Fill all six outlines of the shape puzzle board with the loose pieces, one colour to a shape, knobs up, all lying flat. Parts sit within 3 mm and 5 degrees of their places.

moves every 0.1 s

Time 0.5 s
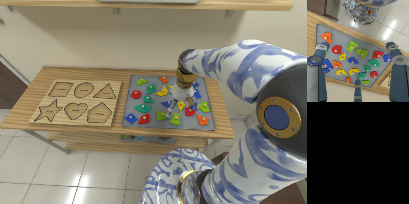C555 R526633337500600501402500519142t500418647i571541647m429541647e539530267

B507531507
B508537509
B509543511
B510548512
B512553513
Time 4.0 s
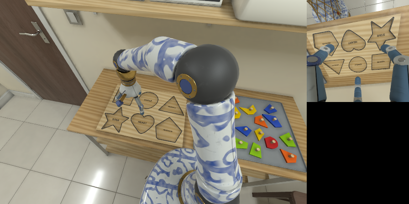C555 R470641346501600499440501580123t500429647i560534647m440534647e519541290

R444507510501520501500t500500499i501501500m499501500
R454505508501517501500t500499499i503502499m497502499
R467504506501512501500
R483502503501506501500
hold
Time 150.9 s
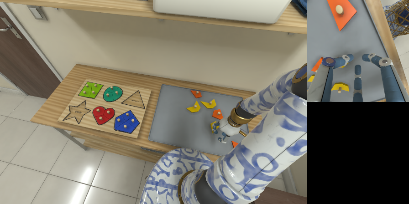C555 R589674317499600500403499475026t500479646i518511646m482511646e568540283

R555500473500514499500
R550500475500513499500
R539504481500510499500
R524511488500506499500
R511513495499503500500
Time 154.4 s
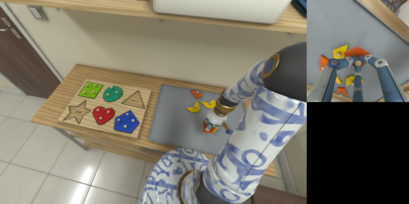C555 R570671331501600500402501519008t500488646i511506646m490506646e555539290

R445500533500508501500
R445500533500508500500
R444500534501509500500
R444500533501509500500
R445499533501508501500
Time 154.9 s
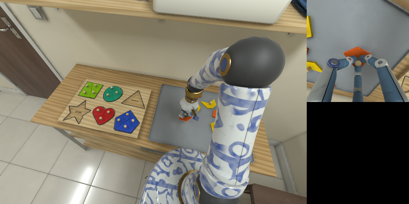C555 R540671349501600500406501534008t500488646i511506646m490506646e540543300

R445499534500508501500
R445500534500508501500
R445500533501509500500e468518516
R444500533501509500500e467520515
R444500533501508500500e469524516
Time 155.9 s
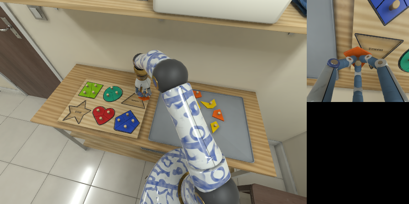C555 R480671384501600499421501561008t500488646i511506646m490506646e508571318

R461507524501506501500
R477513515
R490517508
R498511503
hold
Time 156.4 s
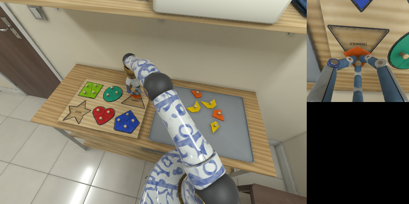C555 R468677391500600500424501565008t500488646i511506646m490506646e502586322

hold
Rt500507497i489494493m510493494
R501501500500501500500
R501505499500502500500
R501510499500503500500
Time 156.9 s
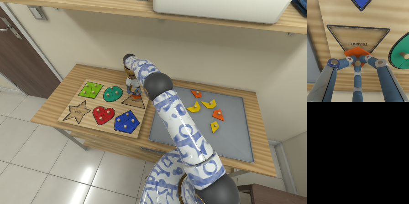C555 R468678391500600500425500566008t500488646i510506646m489505646e502586322

R501511499
R500509499
R500506501
R501503503
R501502503
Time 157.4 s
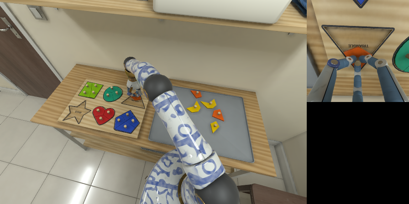C555 R469682391500600500426500567008t500488646i510506646m489505646e502589323

R500502501i490494495m511495494
hold
hold
hold
Rt500504498i495497497m505497497
R500500500t500499500i499500500m500499500
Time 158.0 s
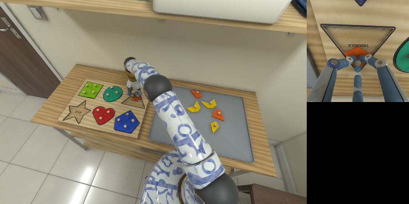C555 R469683391500600500426500567009t500488646i511506646m489506646e502589323

Ri501500500m499500500
Rt500499500i501501500m499501500
Rt500498500i502501500m498501500
Rt500497500i502502500m498502500
Rt500497500i503502500m497502500
Rm497502500
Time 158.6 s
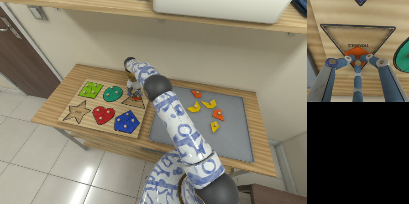C555 R469683391500600500426500567016t500483646i514508646m486508647e502589323

hold
Rt500499500
R501493500500501500500t500496500i503502500m497502500
R502482500
R510477500500505500500
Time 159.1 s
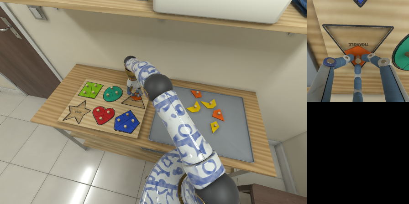C555 R469679391500600500427500568024t500480646i517510646m483510647e502587323

R523481501500511500500
R539488503500519500500
R553494504500527500500
R562498504500531500500
R564499503500533500500
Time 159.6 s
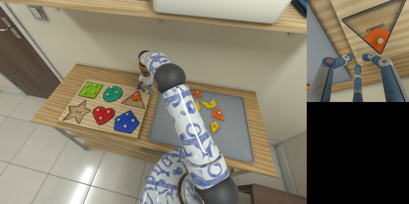C555 R491674393500600500458500591026t500479646i518511647m482510647e511576322

R565499503500533500500e520488502
R566500504500533499500
R565500504499533499500
R565500504499533500500
R565500504500533500500
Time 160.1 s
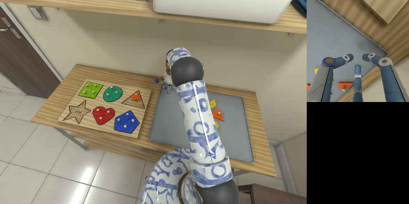C555 R526674395499600500518500598026t500479646i518511647m482510647e523572324

R565500504500533499500
R564499504500532499500
R565499504500533499500
R561500504500531500500
R554500504500527500500
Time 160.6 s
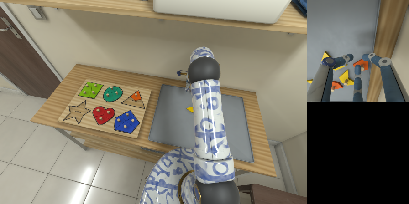C555 R560674397499600500571501571026t500479646i518511647m482510647e537575328

R542504503500521499500
R525512501501513499500
R511513500501506499500
R503507500
hold
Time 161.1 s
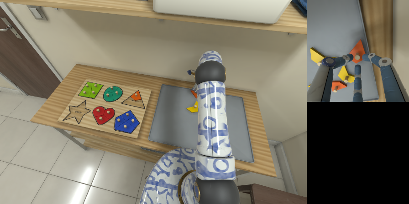C555 R573678398500600500585500553026t500479646i518511647m482510647e543581330

hold
hold
R500506499
R500513499t500502500i499499500m501499500
R500515499t500503499i496497498m505497498
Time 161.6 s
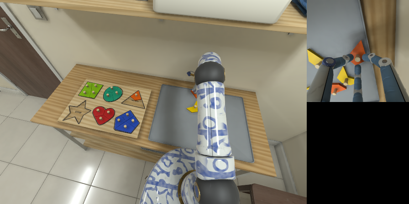C555 R572681398500600500585500553025t500480646i518510646m482510647e543582331

R500513500t500502500i498499500m502499500
R500508500t500504500i496498500m504498500
hold
Rt500504500i497498500m504498500
Rt500504500i496498500m504498500
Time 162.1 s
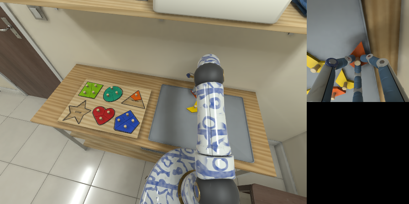C555 R572684398500600500585500553014t500485646i513508646m487507646e544584332

Rt500504500i496498500m504498500
Rt500504500i496498500m504497500
Rt500501499i498499498m503498498
Rt500504497i494496496m507496496
Rt500507496i490494494m510494494
R500498500t500508496m510494494
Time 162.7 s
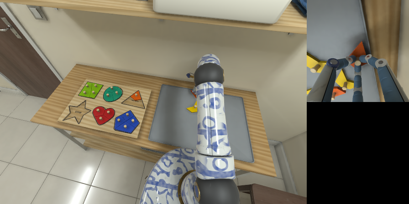C555 R572684398500600500585500553009t500487646i511506646m490506646e544584332

R500488500m510495494
R499477499500499500500
R494470498500495500500
R488470497500489500500e490482493
R477480495499480500500
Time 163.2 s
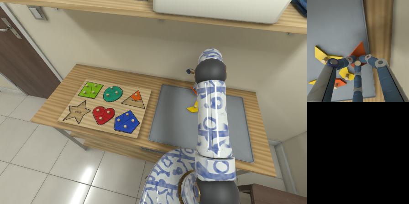C555 R571675398500600501582499558008t500487646i511506646m490506646e541576329

R468491493499472500500
R462498492500467501500
R459499491500463501500
R457500490499462500500
R456500490499461500500
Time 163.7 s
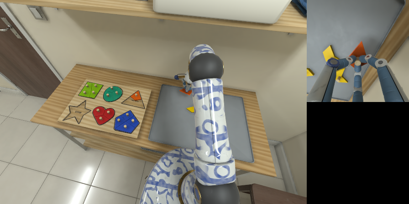C555 R550671393500600500531500595008t500487646i511506646m490506646e534568324

R457500490500461500500
R458500490500462500500
R457499491500462501500
R457499491499462501500
R457499491499462500500
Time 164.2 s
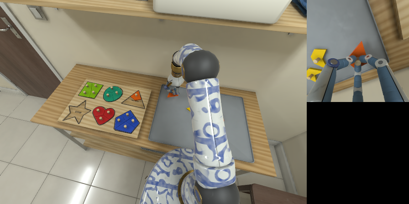C555 R527671388500600500461500592008t500487646i511506646m490506646e528564320

R456500490500462500500
R457500490500462501500
R458500490500462501500
R457500491500462501500
R457500491500462501500
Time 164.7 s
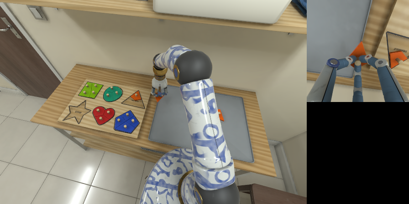C555 R504671383500600500410500544008t500487646i511506646m490506646e523563318

R457499491499462500500e485504499
R457499490500462500500
R457500490500462501500
R461501491500464501500
R467503493500470500500
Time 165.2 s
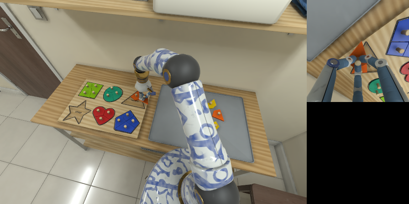C555 R481671378500600500403500476008t500487646i511506646m490506646e516566318

R475507495500478500500
R485513497500487501500
R494516498500494501500
R498511499
R500504500
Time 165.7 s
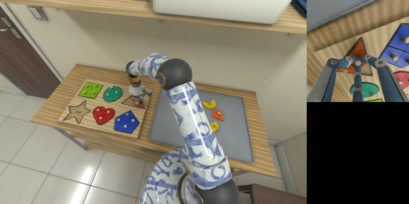C555 R473677376500600500411499454008t500487646i511506646m490506646e513570320

hold
hold
R501504501
R500509502
R500511502
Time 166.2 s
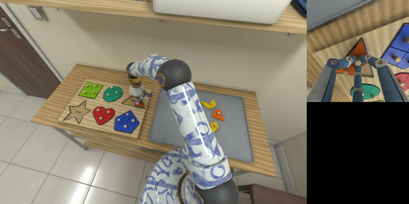C555 R474678376499600500411499454008t500487646i511506646m490506646e512572321

R500509500
R501506499
R502503499
R501502499
R501502499
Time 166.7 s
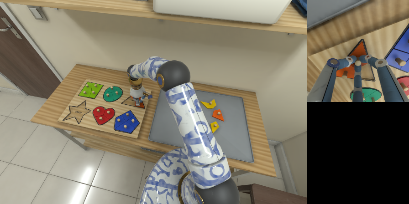C555 R474682376499600500411499454008t500488646i511506646m490506646e512573321

hold
hold
hold
Rt500503499i495497498m505497498
R500500500t500501500i499500500m501500500
Rt500499500i501500500m499500500
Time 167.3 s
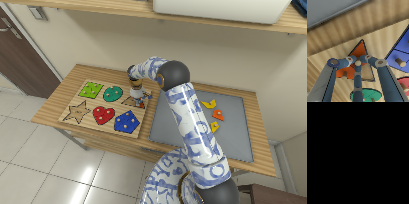C555 R474683376499600500411499454009t500487646i511507646m490506646e512573321

Rt500498500i501501500m499501500
Rt500498499i502501499m498501499
Rt500497499i502501499m498501499
Rt500499500
R500500500t500499500
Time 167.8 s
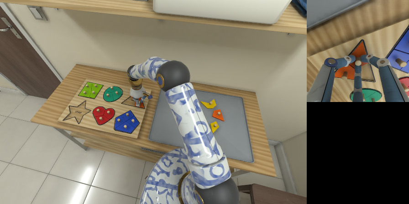C555 R474683376499600500411499454015t500484645i514508646m487508646e512573321

R501494500t500496501i504502501m495503501
R502483500
R510478498500501499500t500496501
R522480496500502499500i502501500
R537487494500504500500
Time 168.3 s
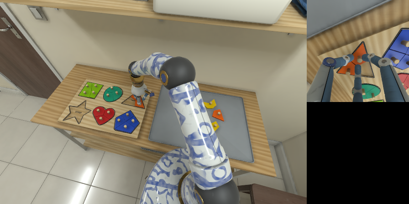C555 R477676376500600500411500455024t500480646i517510646m482510647e516567319

R551494492500505500500t500499500m499500500
R559498491499505500500
R561500490499505500500
R561500490500506500500
R560499490500506500500e526487491
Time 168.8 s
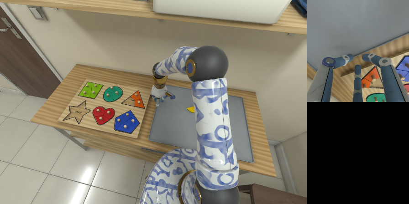C555 R505674371499600500407500463026t500479647i518510646m482510647e532557315

R561499490499506500500
R561500490499505499500
R561500490500505499500
R560500490500506500500
R561499490500506500500
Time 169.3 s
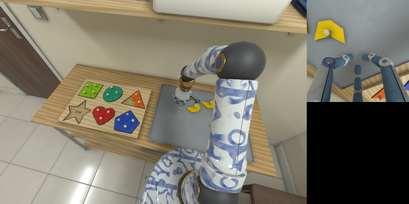C555 R541674366499600501403500474026t500479647i518510646m481510647e547552310

R561500491499506500500
R560500491499505499500
R560500490500505499500
R560500490500506500500
R561500490500506500500
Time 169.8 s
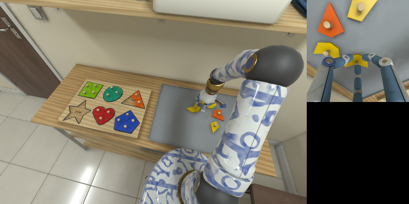C555 R574674361499600500401499485026t500479647i518510646m481510647e563552306

R558500491500505499500
R552500492500504499500e520506496
R540504494500504500500
R523512496
R511512498500501499500
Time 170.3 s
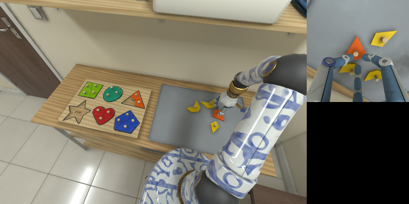C555 R597676357499600500400499492026t500479647i518510646m481510647e574556305

hold
R501501500
R500500500
hold
R499503501
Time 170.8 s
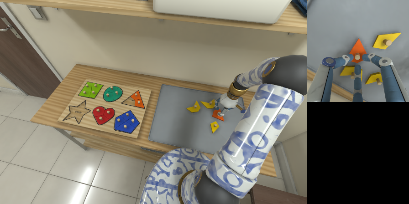C555 R599678357500600500400500492026t500479647i518510646m481510647e575557305

R500510501
R501515501t500501500i499500500m502499500
R500516500t500505498i495497498m506497497
R500511500t500505500i497498500m504498500
Ri497498501m503498501
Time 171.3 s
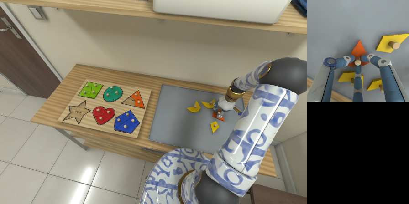C555 R599684357500600500400500492018t500483646i515509646m485508646e576561308

Rt500503501i498499501m502499501
Rt500504500i497498500m504498500
R500500500t500505500i496498500m505497500
Rt500505500i496498500
Rt500499500i498499500m501500500
Rt500502498i496498497m504498497
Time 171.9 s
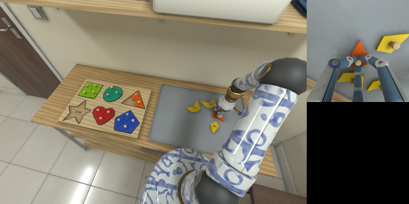C555 R599684357500600500400500492011t500487647i512507647m489506647e576561308

Rt500506496i492495495m509495494
Rt500508496i491495495m510494494
R500494500t500505498i494496497m507496496
R500483500
R496473500500502500500t500505498i493496497
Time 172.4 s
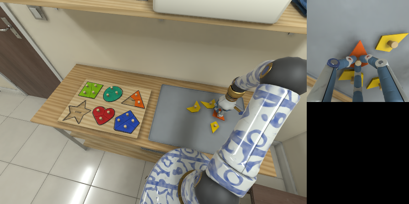C555 R599681357500600500400500492009t500488646i511506646m490506646e576559307

R490468501500506500500i493496496
R479474503500513500500
R465487505500521500500t500506497i492496496m508496496
R453497506500529500500t500507497i491495495m509495495
R445500507499534500500t500508497m510495495
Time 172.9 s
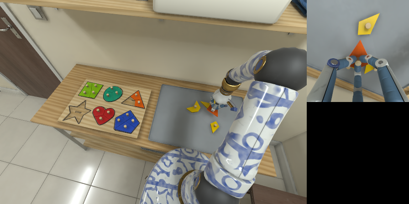C555 R584671359500600501403500522008t500488646i511506646m490506646e564551305

R441501508499537500500
R441501508500537500500
R441501508500537500500t500507496m510494494e457499507
R441501508500537500500
R440501509500537500500
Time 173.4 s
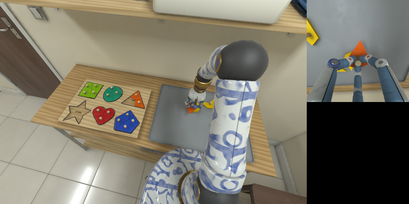C555 R553672363500600500438500579008t500488646i511506646m490506646e542550308

R441501508500538500500
R441501508500538500500
R440501508500537500500
R444501508500535500500
R452501507500530500500
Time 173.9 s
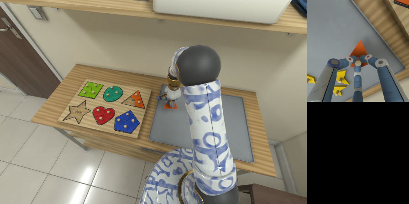C555 R524673367500600500495500600008t500488646i511506646m490506646e520554309

R467501505501521501500
R484500502501510501500
hold
hold
hold
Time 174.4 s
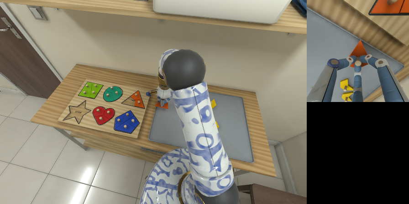C555 R512673369500600500520500598008t500488646i511506646m490506646e515555308

B500505500
B500512500
B500521500
B501530500
B501537499
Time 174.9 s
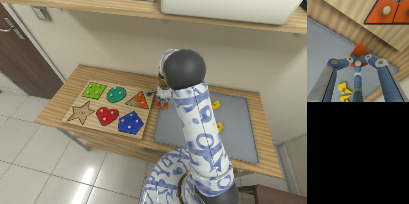C555 R512673369499600500520500598008t500488646i511506646m490506646e515555308

B501542499
B500546499
B500549499
Ri491494495m510495495 B501549499
B501548500
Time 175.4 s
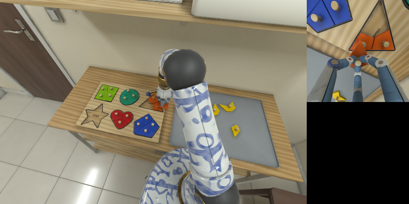C555 R512673369500600500520500598008t500488646i511506646m490506646e515555308

B501546500
B500541500
B500535499
B500528499
B501520500
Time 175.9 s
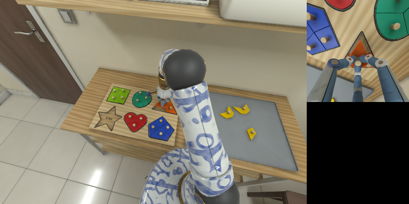C555 R512673369500600500520500598008t500488646i511506646m490506646e515555308

B501512500
hold
hold
hold
hold
